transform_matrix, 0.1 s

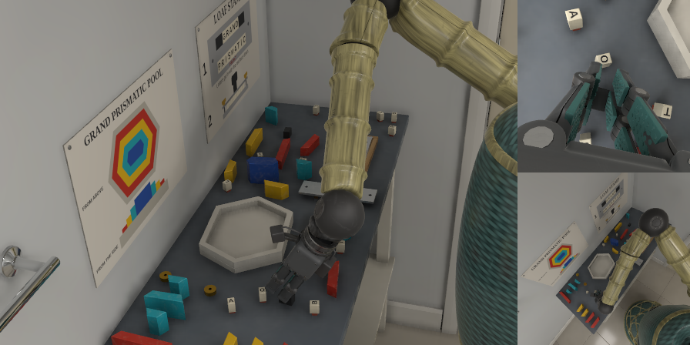R 442 273 900, 48 15 -86, 31 -95 1, 17. Base. Camera -259 1017 1791, 60 -60 -52, -73 -68 -5
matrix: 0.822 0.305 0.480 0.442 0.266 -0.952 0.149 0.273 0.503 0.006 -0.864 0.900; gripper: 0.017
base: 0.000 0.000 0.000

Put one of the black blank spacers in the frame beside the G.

matrix: 0.827 0.288 0.483 0.444 0.252 -0.957 0.140 0.267 0.503 0.005 -0.864 0.935; gripper: 0.013
